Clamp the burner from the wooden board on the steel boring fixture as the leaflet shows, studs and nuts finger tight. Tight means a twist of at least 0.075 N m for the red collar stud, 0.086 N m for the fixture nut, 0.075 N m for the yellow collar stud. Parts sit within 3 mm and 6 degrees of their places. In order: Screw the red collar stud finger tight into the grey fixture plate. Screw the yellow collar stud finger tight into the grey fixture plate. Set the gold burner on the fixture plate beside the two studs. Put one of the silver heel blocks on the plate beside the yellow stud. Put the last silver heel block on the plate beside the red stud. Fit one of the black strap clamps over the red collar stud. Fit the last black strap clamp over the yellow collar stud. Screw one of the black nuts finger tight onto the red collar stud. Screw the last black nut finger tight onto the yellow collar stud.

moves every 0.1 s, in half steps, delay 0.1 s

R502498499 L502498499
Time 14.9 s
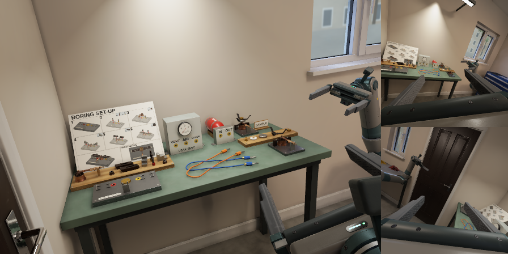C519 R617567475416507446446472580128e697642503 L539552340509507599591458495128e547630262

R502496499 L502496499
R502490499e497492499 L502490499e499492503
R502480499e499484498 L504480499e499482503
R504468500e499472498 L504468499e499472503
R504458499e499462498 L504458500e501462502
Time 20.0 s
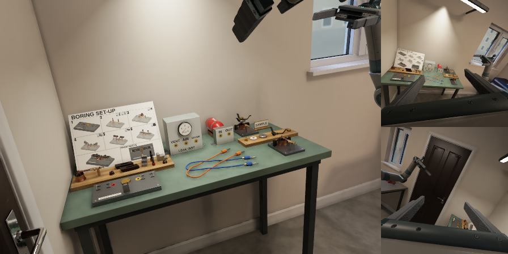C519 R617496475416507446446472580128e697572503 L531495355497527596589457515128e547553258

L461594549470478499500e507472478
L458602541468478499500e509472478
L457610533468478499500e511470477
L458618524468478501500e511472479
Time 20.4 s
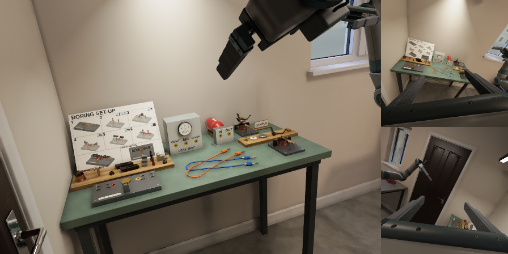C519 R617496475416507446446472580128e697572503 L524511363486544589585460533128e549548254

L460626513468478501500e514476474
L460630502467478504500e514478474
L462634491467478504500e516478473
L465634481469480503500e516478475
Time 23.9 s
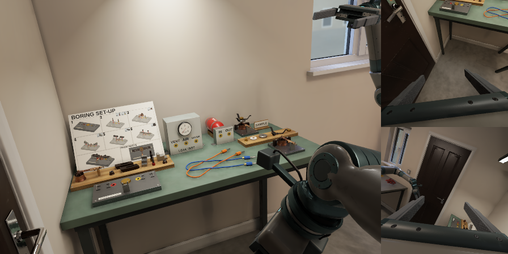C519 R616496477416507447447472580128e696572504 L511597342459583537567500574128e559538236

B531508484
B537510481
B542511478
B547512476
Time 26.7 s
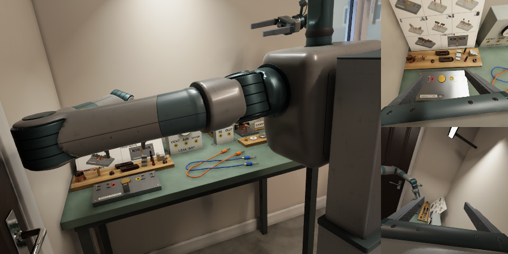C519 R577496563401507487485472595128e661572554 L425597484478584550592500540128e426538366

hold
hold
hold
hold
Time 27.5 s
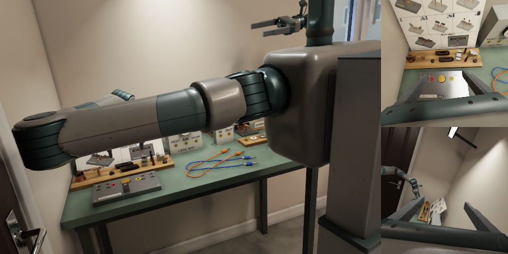C519 R577496563401507487485472595128e661572554 L425598485477585548590500543087e425539370

L529532560476434481460
L536536574472418476466
L543538582472410470500
L548540584475406467500e505538703
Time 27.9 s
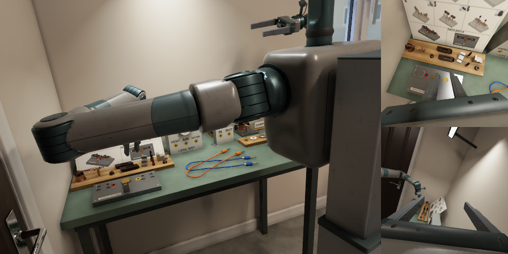C519 R576496564401507487485472595128e661572554 L429604495474593526568498573024e421547401

R503498497 L553538585480406463500e518530679
L553538585486408463500
L549534580491416463500
L543530569496428467500
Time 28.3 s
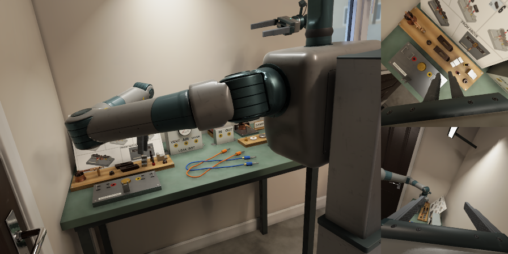C519 R577496564401507487485472595128e661572554 L438611509487599503520499598024e425552427

L529522549500450477500
L519514529501470487500
hold
hold
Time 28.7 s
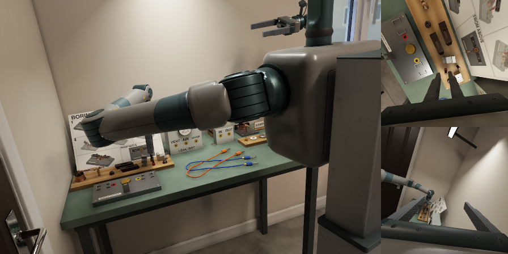C519 R577496564401507487485472595128e661572554 L443615518500600500492500600024e427555434

hold
hold
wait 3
L499500496
hold
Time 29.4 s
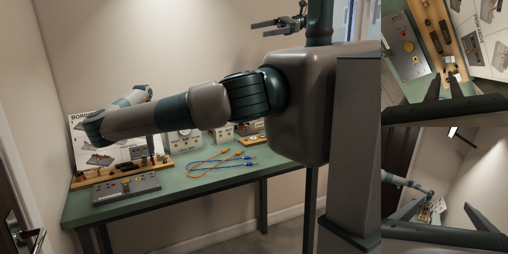C519 R577496564401507486485472595128e661572554 L443615518500600500491500600024e427555434

hold
hold
hold
L500512500500502500500
L500528500500504500500
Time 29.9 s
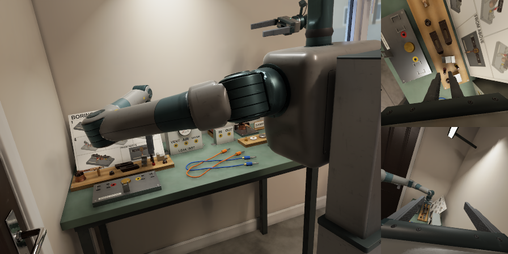C519 R577496564401507486485472595128e661572554 L443615518500600500491500600024e427556434

L500540500500506500500
L502544499
L502540499
L501534497
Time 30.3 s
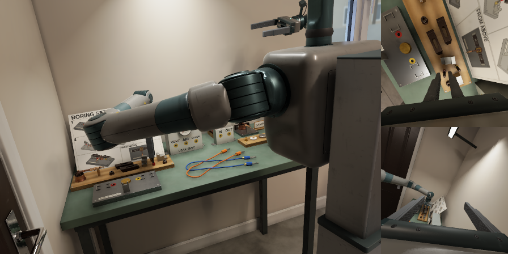C519 R577496564401507486485472595128e661572554 L443622518500600500494500600024e428559434

L501524497
L499516498
hold
hold
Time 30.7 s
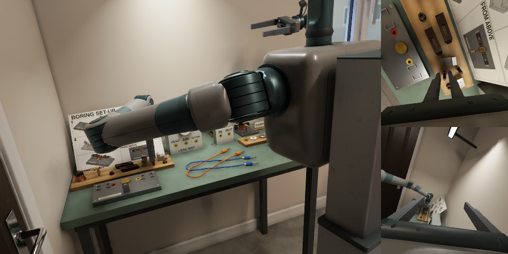C519 R577496564401507486485472595128e661572554 L443626518500600500494500600024e428560434

hold
L501498497500500500476
hold
hold
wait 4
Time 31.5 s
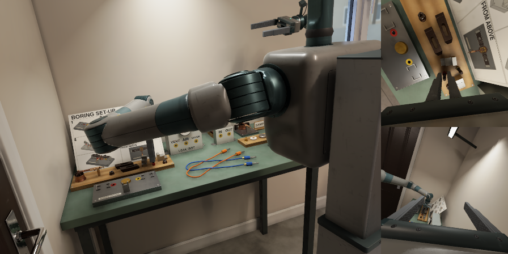C519 R577496564401507486485472595128e661572554 L443626518500600500494500600008e428561434

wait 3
L502496499
L502492499
L502486499
L501478497
L501472497
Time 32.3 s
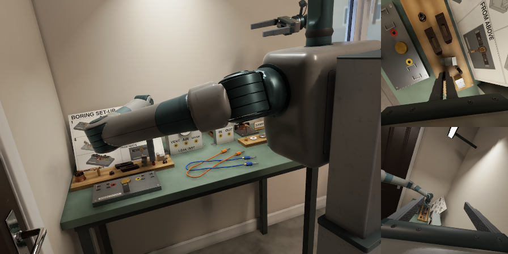C519 R577496564401507486485472595128e661572554 L443625518500600500494500600008e428560434

L501466497
L501468497
L501472497
L501482497
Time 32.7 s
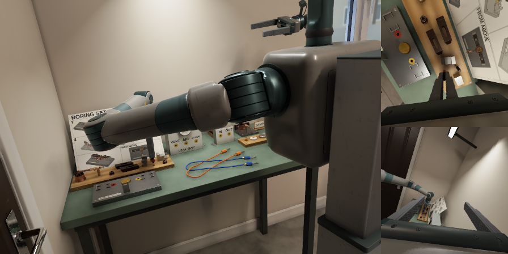C519 R577496564401507486485472595128e661572554 L443620518500600500494500600008e427558434

hold
hold
hold
L495498493500496500500
L486498484500488500500
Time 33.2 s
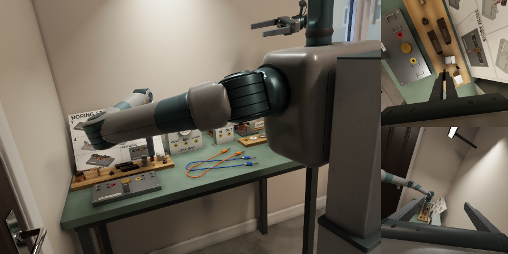C519 R577496564401507486485472595128e661572554 L443619518500600500494500600008e427557434

L463498458500466500500
L439500433500442500500
L414502406502418499500
L396504387500404500500
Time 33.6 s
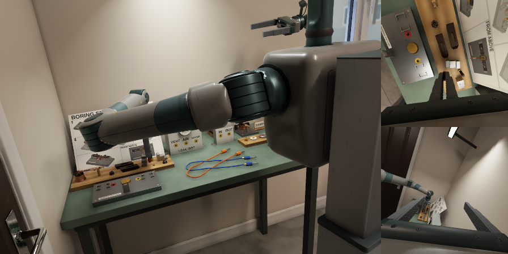C519 R577496564401507486485472595128e661572554 L436619511500600500473500596008e425557424

L388504377500396500500
L388504377500394500500
L396502387500400500500
L410502401498412501500e496476420
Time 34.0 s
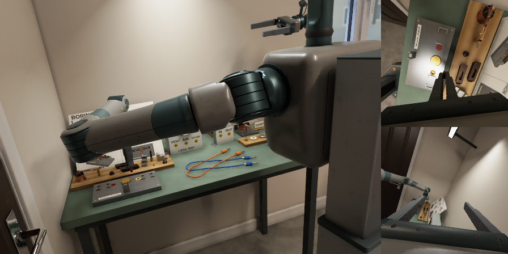C519 R576496564401507486485472595128e661572554 L417620492500600501424500565008e422555404

L435500428498438501500e499482445
L460500455499462503500
L482498479
hold
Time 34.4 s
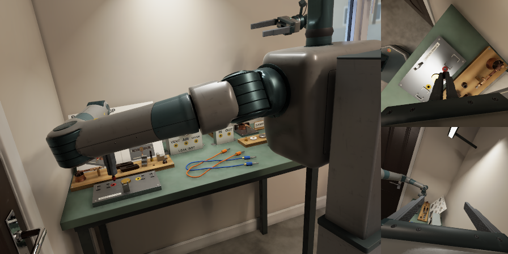C519 R576496564401507487485472595128e661572554 L406620481500600500406500533008e421552397

L501496497500498500500
hold
hold
hold
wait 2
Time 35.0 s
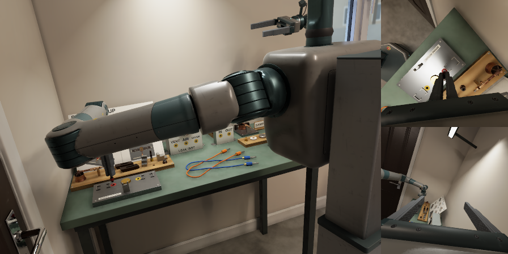C519 R576496564401507486485472595128e661572554 L406620480500600500405500532008e421552396

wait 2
L503504501500484500500
L503512501500472500500
L502518499500474500500
L502518499
L501512497
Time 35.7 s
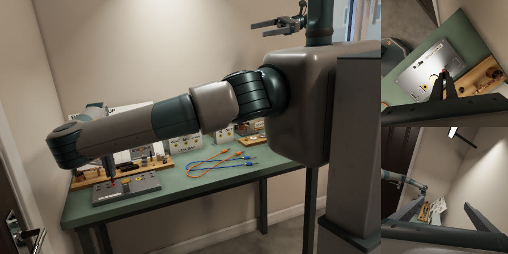C519 R576496564401507486485472595128e661572554 L406622481500600500402500521008e422553397

L504508499
hold
hold
hold
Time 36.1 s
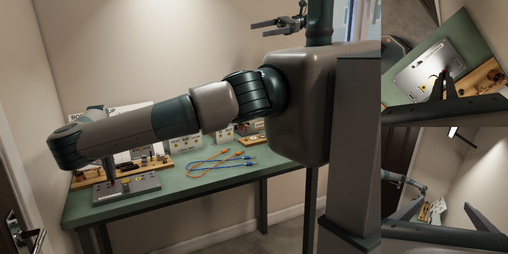C519 R576496564401507486485472595128e661572554 L406624481500600500402500520008e422554397

hold
L501500497
hold
hold
hold
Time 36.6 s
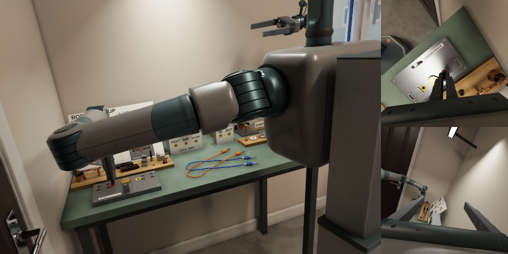C519 R576496564401507486485472595128e661572554 L406624481500600500402500520008e422554397

L502500499
hold
L502502499
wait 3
L502502499
hold
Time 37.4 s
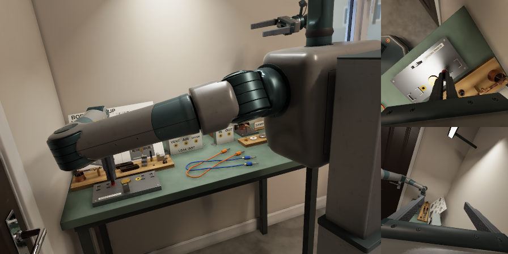C519 R577496564401507486485472595128e661572554 L406625481500600500402500520008e422554397

hold
L502502499500544500500
L502502499500590500500
L502502499500628500500
L502502499500640500500
L502502499500644500500
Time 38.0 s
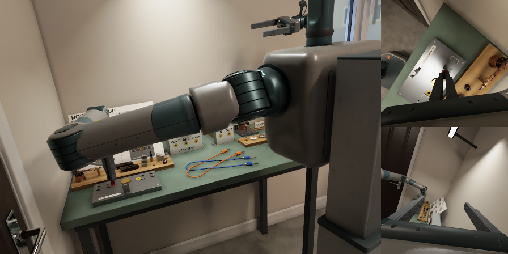C519 R577496564401507486485472595128e661572554 L406625481500600500423500563008e422554397

L502502499500646500500
L502502499500646500500e499492503
L502502499500646500500
L502502499500646500500
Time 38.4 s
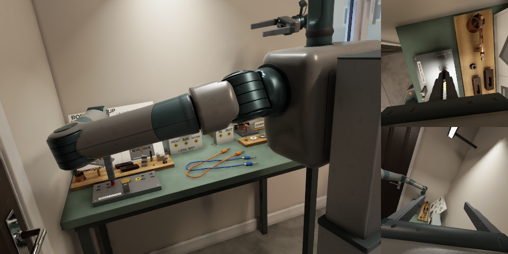C519 R577496564401507486485472595128e661572554 L406625481500600500494500600008e421553397

L503502501500646500500
L503502501500646500500
L503502501500644500500
L503502501500644500500
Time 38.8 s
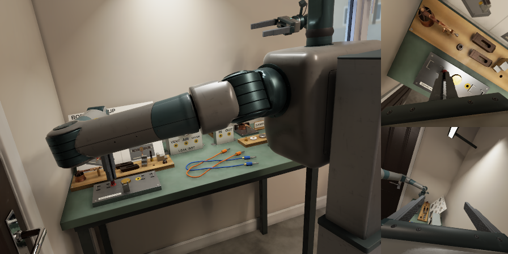C519 R576496564401507486485472595128e661572554 L406625481500600500570500572008e421552397

L503502501500646500500
L503502501500646500500
L503502501500646500500
L504502500500646500500e498492507
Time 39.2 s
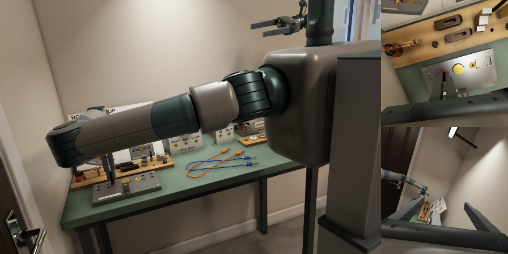C519 R576496564401507486485472595128e661572554 L406625481500600500600500498008e421552397

L504502500500646500500
L504502500500646500500
L504502500500646500500
L504502500500646500500
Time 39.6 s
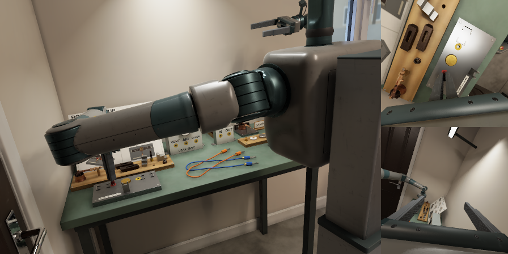C519 R576496564401507486485472595128e661572554 L406625481500600500566500425008e421551397

L504502500500644500500
L504502499500644500500
L504502499500646500500
L504502499500646500500
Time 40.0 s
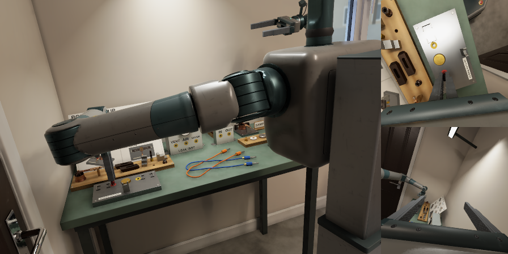C519 R576496564401507486485472595128e661572554 L406625481500600500490500401008e421550397

L504502499500646500500
L504502499500646500500e498494507
L504502499500638500500
L504502499500600500500
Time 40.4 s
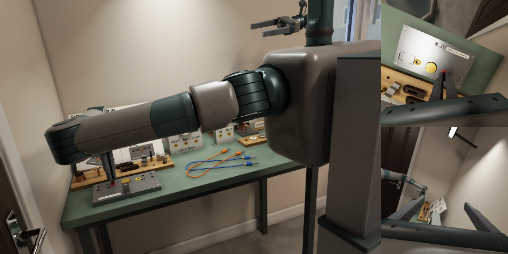C519 R576496564401507487485472595128e661572554 L406625481500600500414500449008e421549397

hold
hold
hold
hold
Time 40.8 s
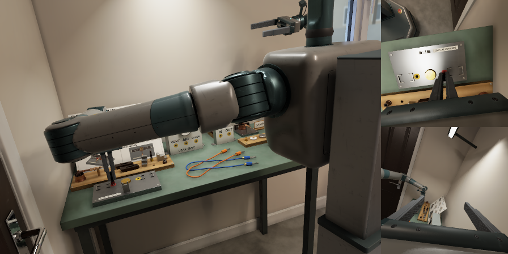C519 R576496564401507486485472595128e661572554 L406625481500600500405500470008e421549397

L504502499500502500500
hold
hold
L504502499500500500511
hold
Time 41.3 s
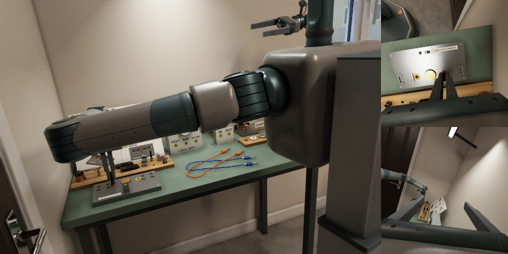C519 R576496564401507486485472595128e661572554 L406625481500600500404500470012e421549397

hold
hold
L502496499500478500500
L502496499500436500500
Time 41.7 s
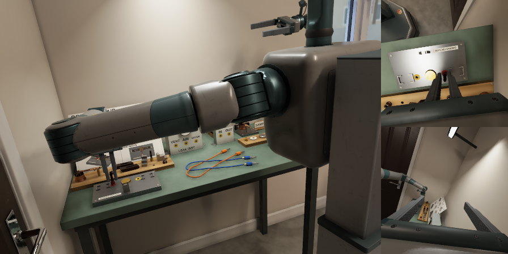C519 R576496564401507486485472595128e661572554 L406626481500600500405500468019e421549397

L502496499500398500500
L501498497500374500500
L501498497500368500500
L501498497500366500500
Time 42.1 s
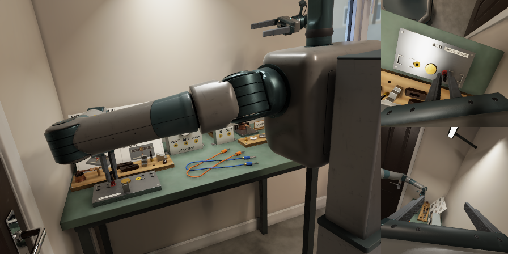C519 R576496564401507486485472595128e661572554 L406626481500600500443500418019e421550397

L500496500500364500500
L502496499500364500500e500498504
L502496499500364500500
L501496497501366502500
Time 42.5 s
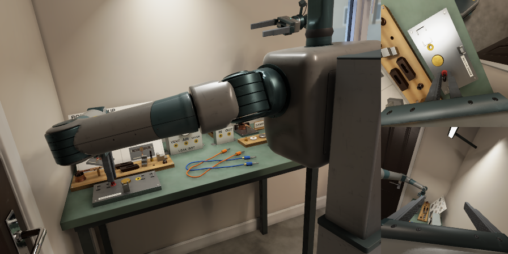C519 R576496564401507486485472595128e661572554 L406625481500600500517500401019e421550397

L501498497500366500500
L501498497500366500500
L502498499500364500500
L502496499500364500500
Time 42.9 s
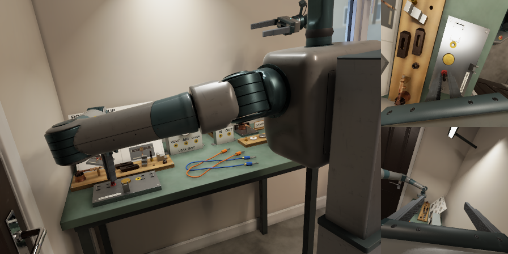C519 R576496564401507486485472595128e661572554 L406625481500600500581500441019e421551397

L502496499500364500500
L502496499500366500500
L502498499500366500500
L502496499501366502500e500498504
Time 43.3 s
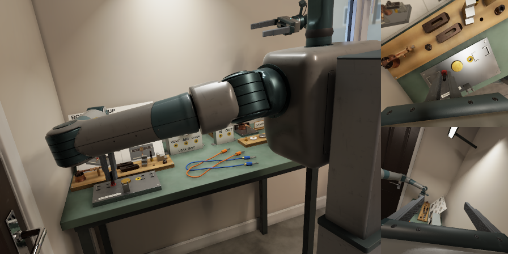C519 R576496564401507486485472595128e661572554 L406625481500600500599500515019e421552397

L502496499501364502500
L502496499500364500500
L502498499500364500500
L501498497500364500500
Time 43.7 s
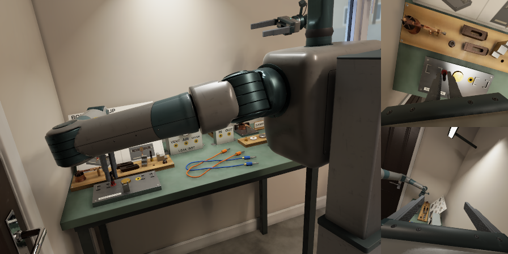C519 R576496564401507486485472595128e661572554 L406625481500600500560500580019e421552397

L501498497500366500500
L501496497500366500500
L502496499500366500500
L502496499500364500500
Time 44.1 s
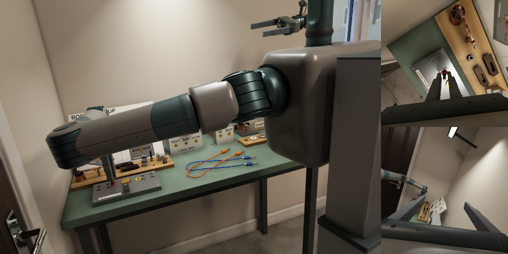C519 R576496564401507486485472595128e661572554 L406625481500600500487500599019e422553397

L502498499500364500500
L502496499500364500500e500498504
L503498497500366500500
L501496497500366500500
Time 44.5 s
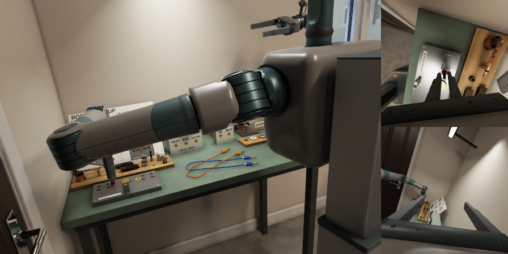C519 R576496564401507486485472595128e661572554 L406625481500600500421500561019e422553397

L501496497500388500500
L502496499500428500500
hold
hold
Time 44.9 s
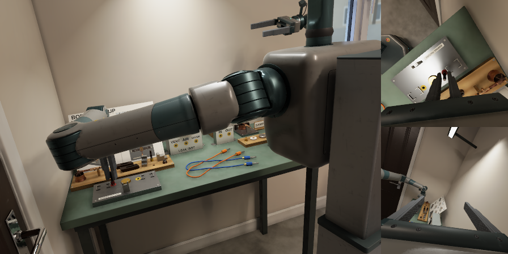C519 R576496564401507486485472595128e661572554 L406624481500600500401500516019e422554396

L502498499500500500481
hold
hold
L504498499500500500500
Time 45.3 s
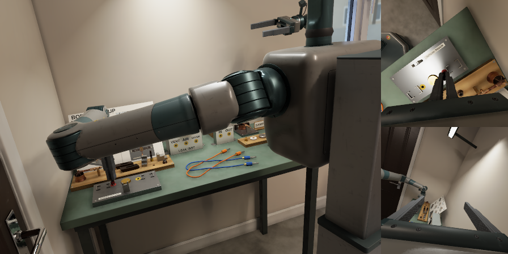C519 R576496564401507486485472595128e661572554 L406624481500600500401500515008e422554397

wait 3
L504498499500544500500
L504498499500586500500
L504498499500622500500
L504498499500632500500
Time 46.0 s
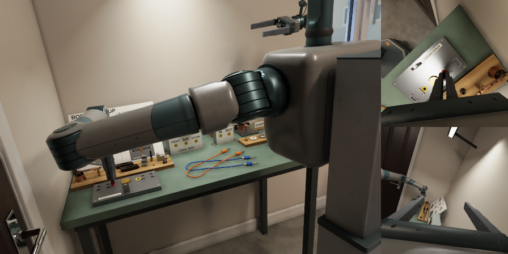C519 R576496564401507486485472595128e661572554 L406624481500600500409500542008e422554397

L502498499500636500500
L502498499500636500500
L502498499500636500500
L502498499500636500500
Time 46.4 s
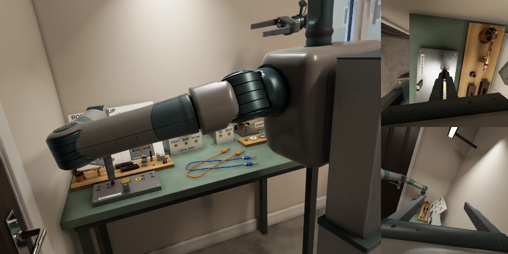C519 R576496564401507486485472595128e661572554 L406624481500600500464500593008e422553397

L502498499500636500500e499490503
L502498499501636502500
L502498499501634502500
L502498499500634500500
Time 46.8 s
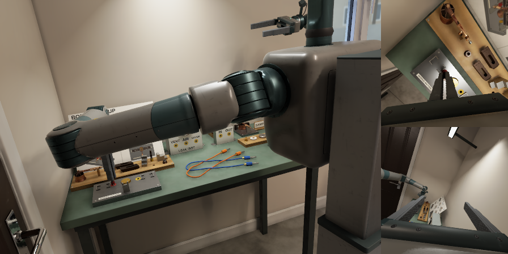C519 R576496564401507486485472595128e661572554 L406625481500600500540500592008e421552397

L502498499500636500500
L502498499500636500500
L502498499500636500500
L502498499500636500500
